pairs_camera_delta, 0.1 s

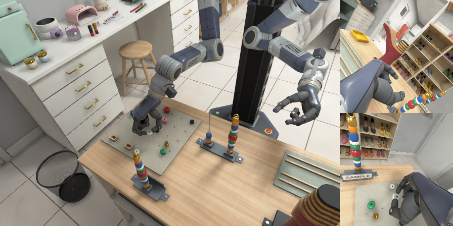R -72 72 757, 17 86 49, -95 28 -15, 7, tips 18 31 107, 18 61 109, 6 44 65, -10 42 58, -22 41 52. L 330 7 624, -91 41 -4, -32 -65 68, 21, tips 16 -21 125, 15 -72 125, 7 -44 74, -10 -40 66, -22 -39 60. Base. Camera 652, -9 -70 -71

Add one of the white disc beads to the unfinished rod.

R: position x=+35 y=-24 z=-22 rotation rx=-0.4 ry=-1.6 rz=-2.3 grip=-7 thumb thumb_x=+0 thumb_y=+4 thumb_z=-2 index index_x=+1 index_y=-5 index_z=-2 middle middle_x=+0 middle_y=+0 middle_z=+0 ring ring_x=+0 ring_y=+0 ring_z=+1 little little_x=+0 little_y=+0 little_z=+0 | L: position x=+0 y=+0 z=+0 rotation rx=+0.0 ry=+0.0 rz=+0.0 grip=+1 thumb thumb_x=+0 thumb_y=+1 thumb_z=+0 index index_x=+0 index_y=+0 index_z=+0 middle middle_x=+0 middle_y=+0 middle_z=+0 ring ring_x=+0 ring_y=+0 ring_z=+0 little little_x=+0 little_y=+0 little_z=+0 | base forward=+0 left=+0 turn_left=+0.0
